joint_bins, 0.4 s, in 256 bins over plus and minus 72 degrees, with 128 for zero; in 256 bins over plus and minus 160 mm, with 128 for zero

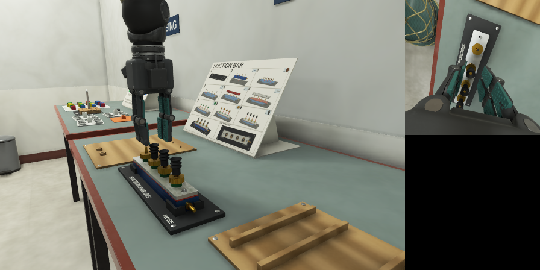R joints 145 14 16 117 -36 -36 130, 657 -178 893, 0 0 -100, 100 -9 0, 35. Torso joints 553. Camera 422 -679 1019, 57 79 -24, 81 -59 -2

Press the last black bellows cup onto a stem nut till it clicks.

123 120 139 115 134 119 132 80 127
